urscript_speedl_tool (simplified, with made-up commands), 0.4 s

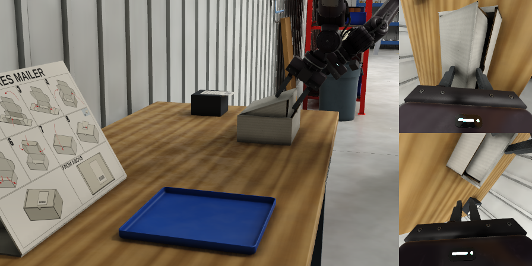R 351 255 1787, -75 65 10, -61 -64 -47, 16. L 263 287 1629, -52 84 15, 81 54 -22, 50. Base. Camera 400, 0 23 97, 100 0 0

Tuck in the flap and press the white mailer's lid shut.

right: speedl(in_tool([-0.024, 0.009, -0.008, 0.06, 0.25, 0.63]), a=5)
right: rq_move(217)
left: speedl(in_tool([0.000, 0.000, 0.000, 0.00, 0.00, 0.00]), a=5)
left: rq_move(142)
set_base([0.000, 0.000, 0.000])
